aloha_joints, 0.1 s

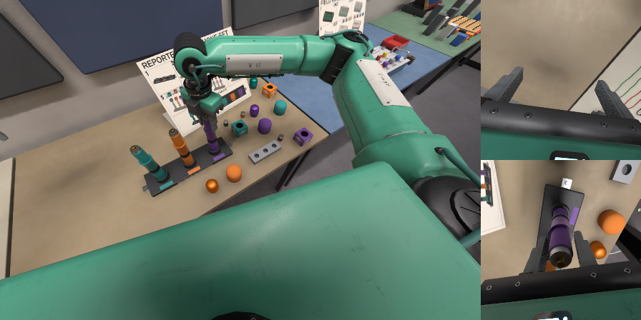R joints 89 24 -84 109 -90 96 135, 501 -28 172, 0 -1 -100, -77 -63 1, 39. L joints 99 80 -75 114 -78 111 -107, 448 460 298, -1 0 -100, -60 80 1, 110. Torso joints 594. Base. Camera 119 -18 568, 48 -15 -86, -30 -95 0
[1.733, 1.403, -1.318, 1.981, -1.370, 1.945, -1.873, 1.00, 1.548, 0.416, -1.469, 1.895, -1.562, 1.672, 2.362, 0.35, 0.594, 0.000, 0.000, 0.000]

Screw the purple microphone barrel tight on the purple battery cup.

[1.732, 1.403, -1.318, 1.981, -1.370, 1.944, -1.873, 1.00, 1.548, 0.419, -1.461, 1.897, -1.562, 1.676, 1.910, 0.35, 0.594, 0.000, 0.000, 0.000]
